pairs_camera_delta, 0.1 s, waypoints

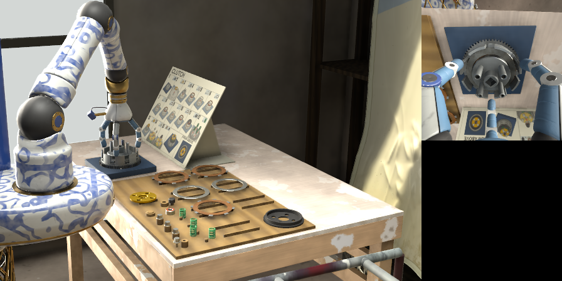R -299 19 2138, 0 96 28, 2 -28 96, 111, tips 0 -64 147, 55 31 147, -55 31 147. Base. Camera 708, 1 -96 -29

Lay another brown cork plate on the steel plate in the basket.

position x=+5 y=-30 z=-14 rotation rx=+0.6 ry=-0.1 rz=+0.3 grip=+1 thumb thumb_x=+0 thumb_y=+0 thumb_z=+0 index index_x=+0 index_y=-1 index_z=+0 middle middle_x=+0 middle_y=+0 middle_z=+0 | base forward=+0 left=+0 turn_left=+0.0
